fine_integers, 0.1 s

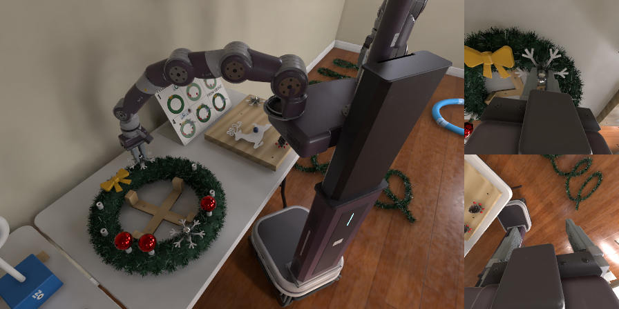R 315 -440 1066, 0 0 -100, 0 -100 0, 94. L 314 656 882, -1 1 -100, 38 -92 -1, 20. Base. Camera -548 635 1652, 66 -29 -70, -40 -92 0
31498,-44030,106569,-31401,0,17,9400,31411,65615,88162,-30738,-6113,100,2028,0,0,0

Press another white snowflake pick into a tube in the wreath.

31574,-43908,106616,-31413,0,9,9400,31317,65508,88072,-30777,-6114,142,28,1,2,1
